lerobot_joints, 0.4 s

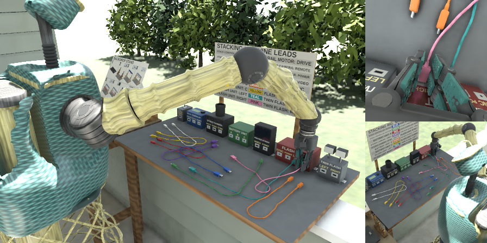R joints 120 40 12 71 -38 -53 -2, 828 -604 48, -1 0 -100, 5 100 0, 17. Torso joints 657. Base. Camera -337 -1051 739, 64 67 -38, 71 -70 -2
{"j1.pos": 120.5, "j2.pos": 39.9, "j3.pos": 11.6, "j4.pos": 70.9, "j5.pos": -38.4, "j6.pos": -53.0, "j7.pos": -2.0, "grip.pos": 15, "t1.pos": 657.5, "forward.pos": 0.0, "left.pos": 0.0, "turn_left.pos": 0.0}

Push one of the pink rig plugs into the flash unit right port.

{"j1.pos": 119.0, "j2.pos": 39.2, "j3.pos": 12.5, "j4.pos": 68.6, "j5.pos": -37.7, "j6.pos": -53.6, "j7.pos": -2.5, "grip.pos": 0, "t1.pos": 657.3, "forward.pos": 0.0, "left.pos": 0.0, "turn_left.pos": 0.0}
